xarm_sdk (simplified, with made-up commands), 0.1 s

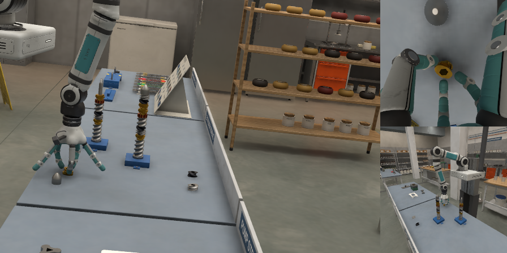R 315 -18 25, 0 0 -100, -43 90 0, 42, tips 0 -28 145, 109 -35 133, 17 24 145, -17 23 146, -109 -35 133. Base. Camera 824 -1738 677, -7 97 -25, 99 10 13
arm.set_servo_cartesian([314.8, -18.0, 25.5, -180.0, -0.3, -154.4])
arm.set_gripper_position(224)
arm.move_thumb(0.0, -28.3, 145.1)
arm.move_index(108.8, -35.5, 132.9)
arm.move_middle(17.1, 24.0, 145.5)
arm.move_ring(-17.0, 23.4, 145.6)
arm.move_little(-108.6, -35.3, 133.1)
base.move(0.0, 0.0, 0.0)

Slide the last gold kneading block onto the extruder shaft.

arm.set_servo_cartesian([314.9, -17.8, 20.6, -180.0, -0.2, -154.4])
arm.set_gripper_position(207)
arm.move_thumb(0.0, -26.7, 146.4)
arm.move_index(112.6, -36.8, 129.1)
arm.move_middle(15.8, 21.7, 146.6)
arm.move_ring(-15.2, 21.1, 146.7)
arm.move_little(-112.8, -36.6, 129.1)
base.move(0.0, 0.1, 0.0)
